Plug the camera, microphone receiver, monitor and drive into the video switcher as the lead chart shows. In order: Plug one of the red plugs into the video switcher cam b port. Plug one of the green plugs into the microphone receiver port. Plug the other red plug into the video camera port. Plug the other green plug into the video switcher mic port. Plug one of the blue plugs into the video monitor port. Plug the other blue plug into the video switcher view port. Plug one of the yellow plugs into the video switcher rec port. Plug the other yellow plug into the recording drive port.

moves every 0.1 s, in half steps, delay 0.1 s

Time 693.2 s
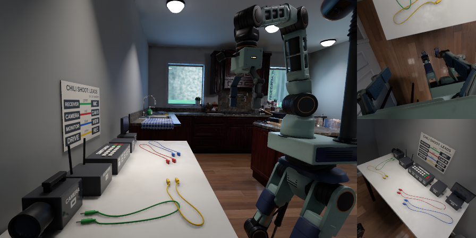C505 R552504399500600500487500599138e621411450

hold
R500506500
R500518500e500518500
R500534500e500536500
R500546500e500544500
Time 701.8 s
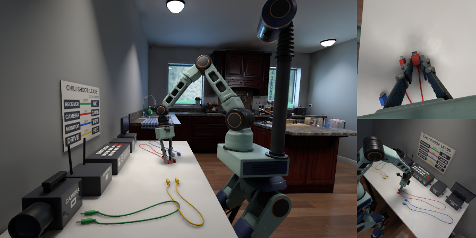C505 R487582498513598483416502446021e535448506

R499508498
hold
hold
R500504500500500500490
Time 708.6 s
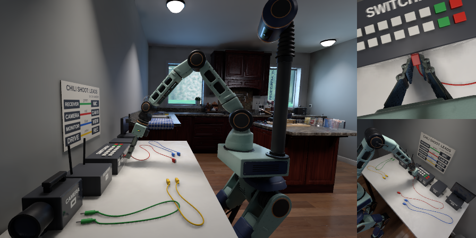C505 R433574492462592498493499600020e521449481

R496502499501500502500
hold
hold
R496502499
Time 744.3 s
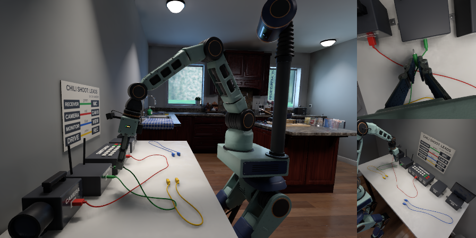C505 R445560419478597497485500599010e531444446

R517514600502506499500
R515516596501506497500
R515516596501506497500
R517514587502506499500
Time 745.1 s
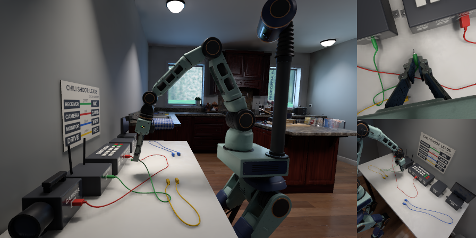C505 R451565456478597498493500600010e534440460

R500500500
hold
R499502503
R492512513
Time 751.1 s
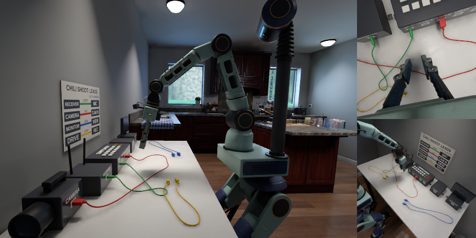C505 R457552465477597499493500600030e546434465

hold
hold
B499497500
B499493500
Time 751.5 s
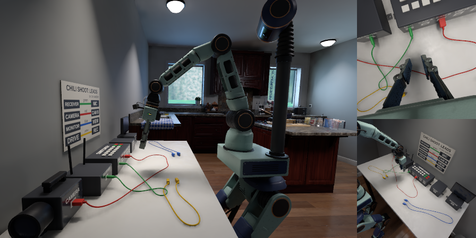C505 R457552465478597499493500600030e546434465

B498487500
B498482500
B497478500
B496474500
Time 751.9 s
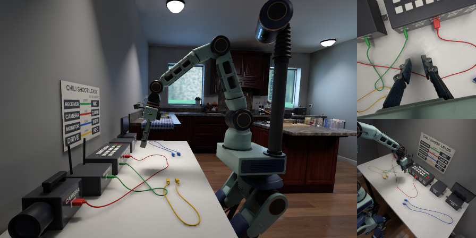C505 R457552470478597499493500600030e546434470

B495470499
B495467499
B495465500
B495464500
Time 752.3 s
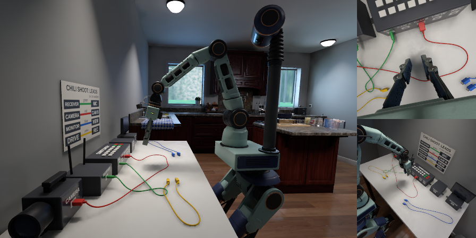C505 R457552485478597499493500600030e546434483

B495464500
B495464500
B495464500
B495466499
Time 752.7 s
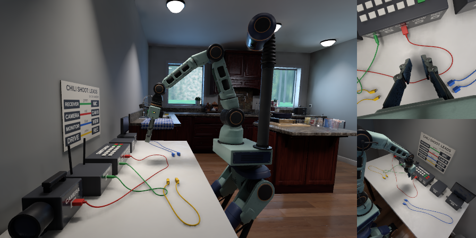C505 R458552501478597499493500600030e546434499

R499500498 B495469499
B496472500
B497476500
B497480500
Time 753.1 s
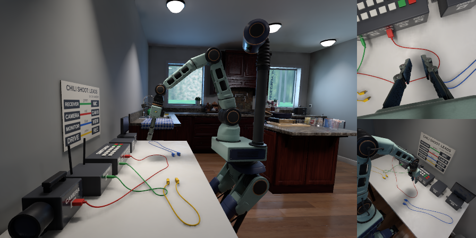C505 R458552514478597499493500600030e547434513

B498485500
B499489500
hold
hold
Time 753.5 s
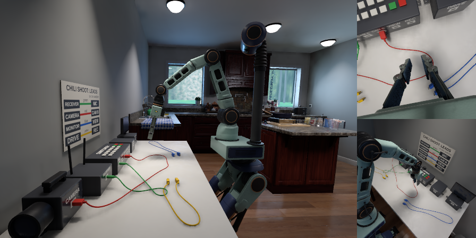C505 R458552521478597499494500600030e546434520

hold
hold
hold
R507504502500488500492
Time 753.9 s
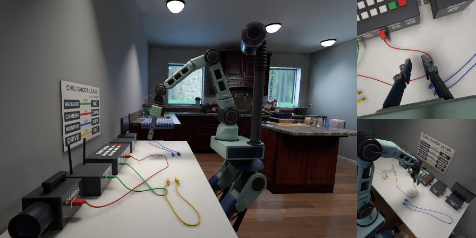C505 R458552520478597499494500600030e546434520

R514508504500474500500
R522512507500460500500
R528516507500450500500
R533520510498444501500
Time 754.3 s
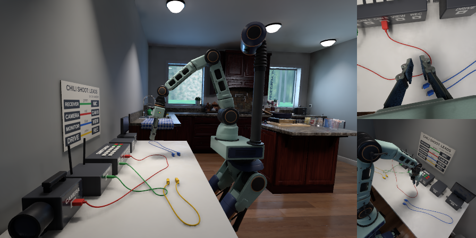C505 R461554521479598494471500596022e547434522

R535518509498440501500
R535518509499438498500
R534520507498440494500
R532520508497442491500
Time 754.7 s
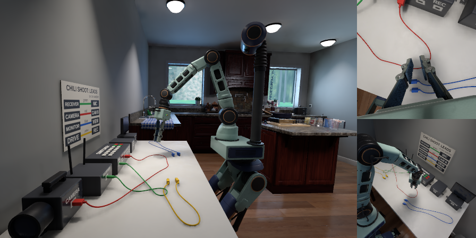C505 R469558523484597484433501574022e548434526

R533520510498442488500
R535520509497442484500
R535518509497444480500
R533518510497444478500
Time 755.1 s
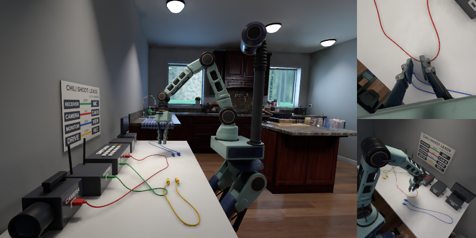C505 R476562525502598479408511539022e542436530

R533518510498446475500
R533518510499446473500
R533518510499446471500
R531516511499450473500
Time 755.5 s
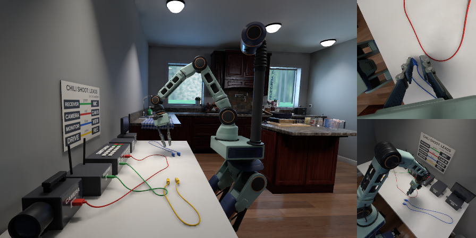C505 R483566527529594483404529499022e532442533

R529514509498456475500
R523512505498464482500
R514510504500476487500
R507504502502488493500
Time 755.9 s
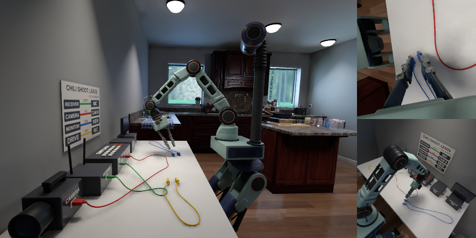C505 R489569529547588494415544470022e522448533

hold
R502500499500500500500
hold
R500502500
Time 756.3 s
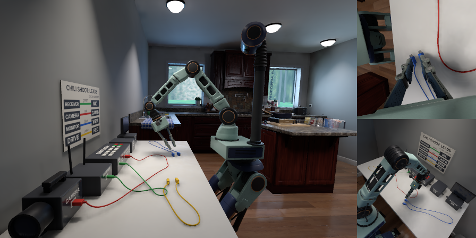C505 R490569529549587496417545468022e520449533

R497512497500492500500
R494524494500484500500
R491536492500480500500
R491540492500480500500
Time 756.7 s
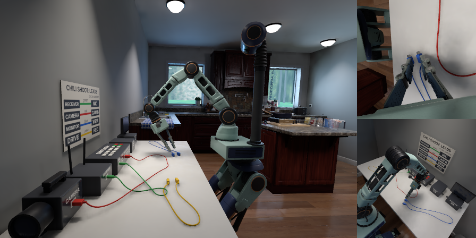C505 R489573529549587500420546462022e519451532

R494536496500486500500
R499528496
R500514500
hold
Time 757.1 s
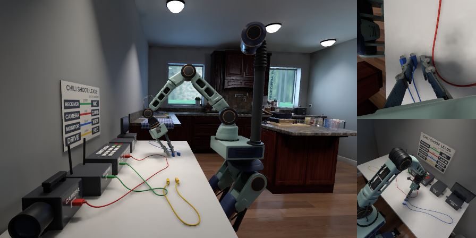C505 R488579528550587504423546455022e514455531

hold
R508504504
R513502508
R517504511
R516506509
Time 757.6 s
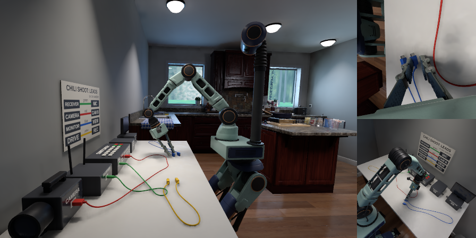C505 R489579528550587504423546455022e514454531

R511508507
R506510504
R503510501
R500510500497498505500
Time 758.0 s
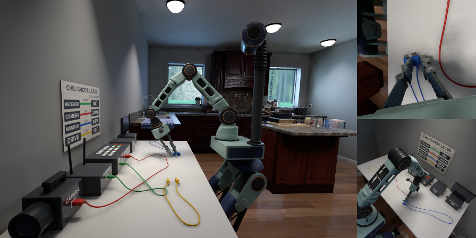C505 R492580530550587504423546455023e515454532

R503506501491498516500
R505502503482500529500
R506502504479502537500
R506502504479500537500
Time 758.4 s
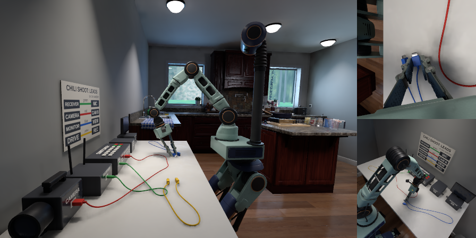C505 R492581530540592498419534452022e521449534

R508502504478500535500
R508504504479500532500
R506506504488500521500
R501508502
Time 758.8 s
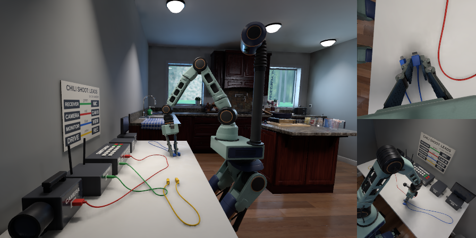C505 R494582531514598483414504449022e534442541

R500508500
hold
hold
R500504500500500500490
R500504500500500500490
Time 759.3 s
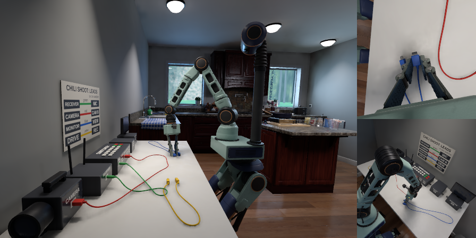C505 R494582531511598482414500449022e536441542

R500504500499500498490
hold
hold
hold
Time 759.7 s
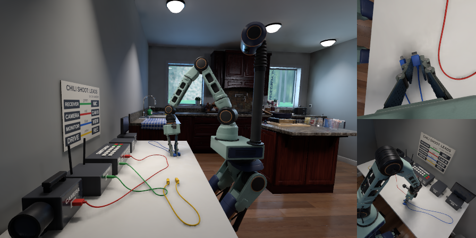C505 R494582531511598481414500449020e536441542

hold
hold
R500484500
R498460501500502500500
R489442510498514501500
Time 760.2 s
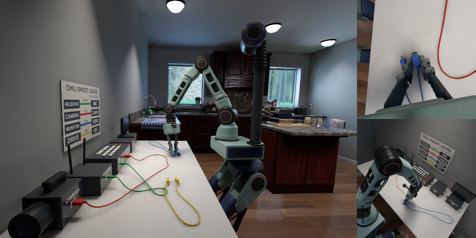C505 R494580531511598481414500449020e537441542

R473436520496530499500
R458454531495544497500
R450476538493554498500
R445488544494560500500
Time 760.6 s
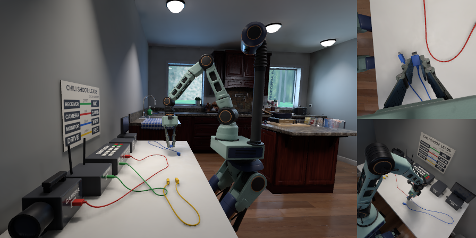C505 R488569535507597478405499467020e543437540

R445490544494562500500
R446490541494562502500
R447492543494560502500
R445492544497560503500
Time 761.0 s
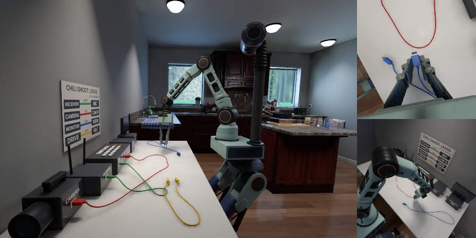C505 R475566545494596472402499519020e541439544

R443496545497560503500
R445498542495560504500
R445498544496560506500
R445500544497560505500
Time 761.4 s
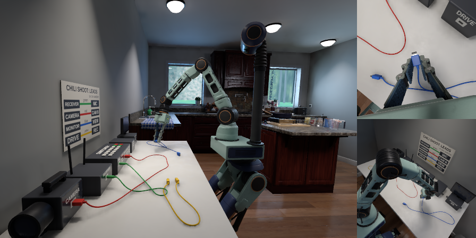C505 R463566555480594474420499560020e538441547

R445500542497562505500
R445502544498562507500
R445502544498560507500
R446504541498558507500
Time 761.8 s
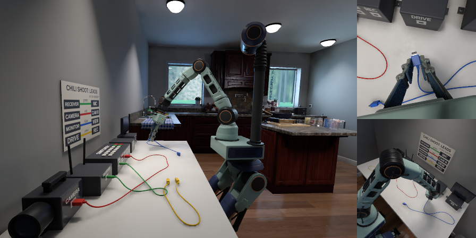C505 R453566563468593483450498587020e535443546

R453504537499552504500
R464500531499542504500
R475502521499528504500
R487500511501514502500
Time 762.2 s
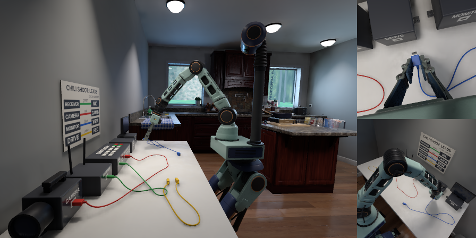C505 R442567572460592497489499599020e530445544

hold
hold
hold
R495504516
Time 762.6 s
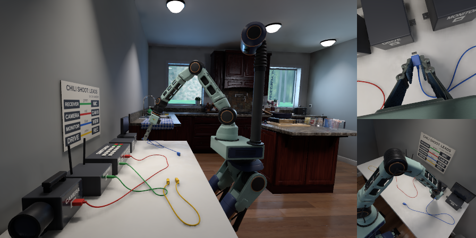C505 R441567573460592499493498600020e528445542

R489506537
R484510558e479522526
R481512574e474530536
R476514586e473536545
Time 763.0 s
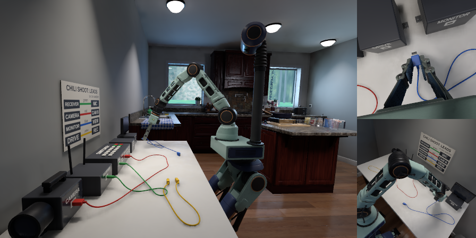C505 R438568582460592498493499600020e526448546

R476514591499502503500e474542549
R475514589e476544548
R474514585
R469514565
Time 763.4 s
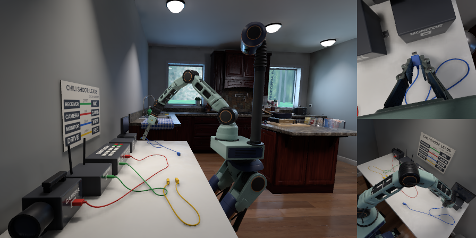C505 R433571601460592498494500600020e520457556

R464514542
R462510517
R470506504
R483502499
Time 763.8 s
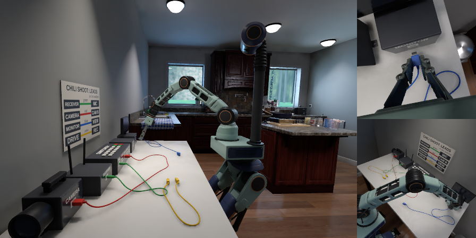C505 R426574609460591498494500600020e514467562

hold
hold
R500500500
hold
R494500500
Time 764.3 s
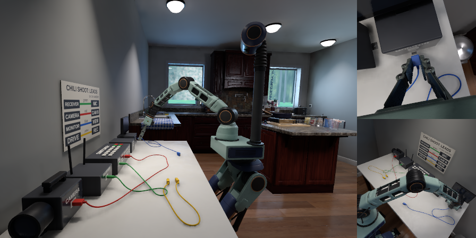C505 R424574609459591498494499600020e513468562

R490500501498498501500
R489500499
R489500499
R489498498
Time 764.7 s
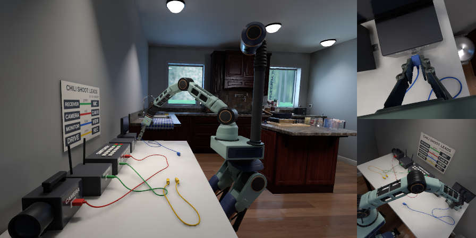C505 R422574609459591497493500600020e512469562

R489500498
R485500499
R483500499
R480500498
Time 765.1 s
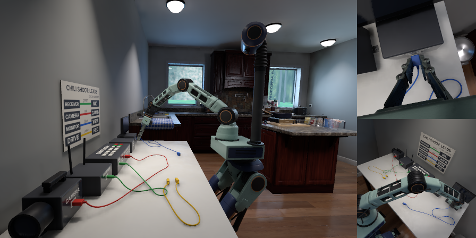C505 R421574609460591497493500600020e511471562

R478500497
R473502496
R476500498
R472500497
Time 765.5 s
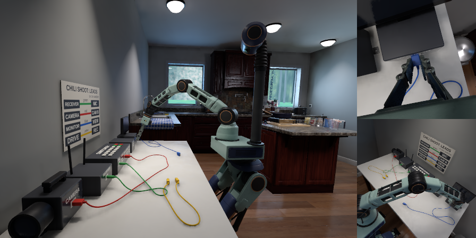C505 R420574609460592497493500600020e510472562

R467502496
R497502499501500502500
hold
hold
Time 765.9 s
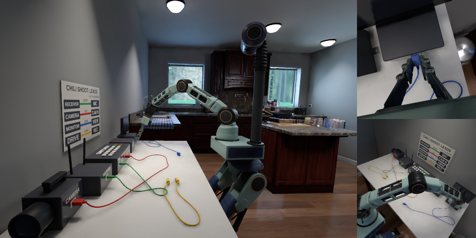C505 R420574609460592497493500600020e510472562

hold
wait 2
R501500497501500502500
R504500499
R506500498
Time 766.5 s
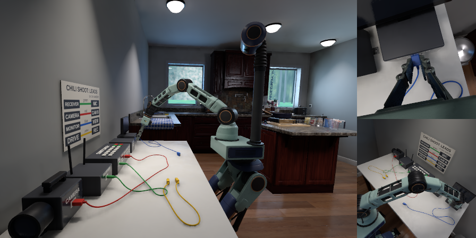C505 R420574609460592497493500600020e510471562

hold
hold
R504500499500500500519
R502500499
hold
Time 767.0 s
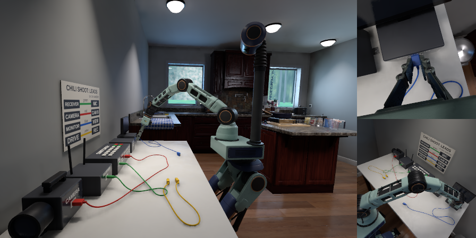C505 R420574609459591498493499600022e511471562

R498500501
hold
hold
hold
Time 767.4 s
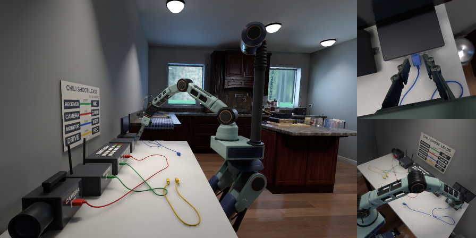C505 R420574609459591498493499600039e511471562

hold
R509480501
R521458499500498500483
R540444487499486498500
R556446466499474498500
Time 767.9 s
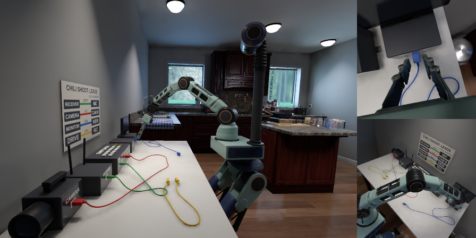C505 R423568609459591497491499600031e513468561

R566464446501458497500
R573484429503446495500
R574494420502440493500
R572496421502440493500
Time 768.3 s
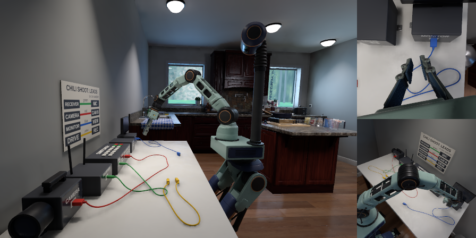C505 R437562596464592486460498592022e523456560

R574496420502440493500
R576498419501440491500
R575500422502440487500
R577504421501438485500
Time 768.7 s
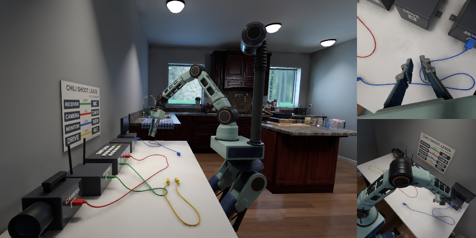C505 R454561579478594475424499565022e531449557

R573506422502440482500
R577508421504440480500
R575510422503440478500
R576514424504440475500
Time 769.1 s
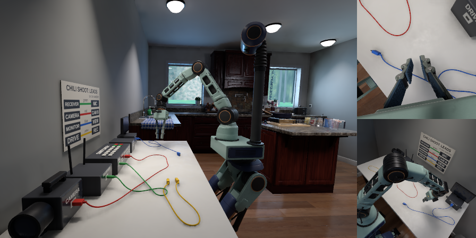C505 R470562562502596473404509527022e534445551

R574516424506442473500
R570516428506444473500
R567516431506446475500
R564516434507448477500
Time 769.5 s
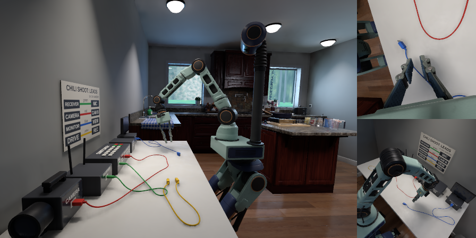C505 R486565546529594483405527485022e532444544

R560514440507452477500
R552512449506458479500
R540510461503468484500
R527506474502480489500
